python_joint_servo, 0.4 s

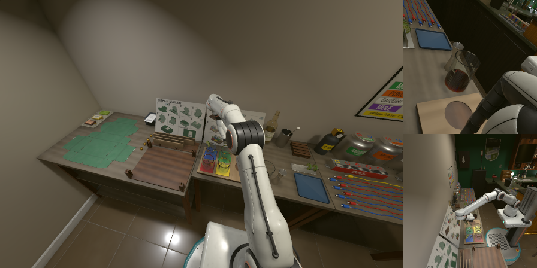R joints -22 53 58 -66 127 118, 663 127 157, 12 -13 -99, -72 -70 0, 0, tips 21 55 176, 23 76 178, 9 64 89, -14 61 79, -31 59 72. Torso joints 566. Base. Camera 23 177 816, 70 17 -69, 24 -97 0
arm.servo_j([-0.387, 0.922, 1.005, -1.157, 2.217, 2.058])
arm.gripper.move(0.000)
arm.move_thumb(0.021, 0.055, 0.176)
arm.move_index(0.023, 0.076, 0.178)
arm.move_middle(0.009, 0.064, 0.089)
arm.move_ring(-0.014, 0.061, 0.079)
arm.move_little(-0.031, 0.059, 0.072)
torso.move(0.566)
base.move(0.000, 0.000, 0.000)

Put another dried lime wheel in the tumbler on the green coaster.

arm.servo_j([-0.386, 0.918, 1.012, -1.154, 2.211, 2.061])
arm.move_thumb(0.023, 0.061, 0.174)
arm.move_index(0.024, 0.069, 0.176)
arm.move_middle(0.009, 0.063, 0.091)
arm.move_ring(-0.015, 0.061, 0.080)
arm.move_little(-0.031, 0.059, 0.073)
